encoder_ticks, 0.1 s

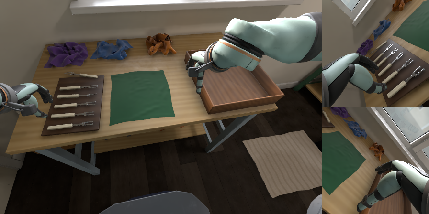R joints 111 81 -89 134 -140 83 -119, 488 -187 170, 0 0 -100, 100 0 0, 81, tips 13 -10 103, 18 89 104, 3 90 105. L joints 50 80 -30 134 84 -96 94, 480 256 122, 0 0 -100, -100 0 0, 39, tips 13 -14 105, 18 -65 106, 4 -66 105. Torso joints 152. Base. Camera 201 -15 488, 52 -14 -84, -18 -98 5
3312,2970,1036,3572,457,2996,697,81,13,-10,103,18,89,104,3,90,105,2619,2958,1703,3576,3002,957,3116,39,13,-14,105,18,-65,106,4,-66,105,152,0,0,2048

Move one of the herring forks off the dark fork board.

3312,2970,1035,3571,457,2996,697,81,13,-10,103,18,89,104,3,90,105,2582,2942,1689,3583,2944,975,3119,27,14,-29,102,18,-56,104,4,-62,104,152,0,0,2048
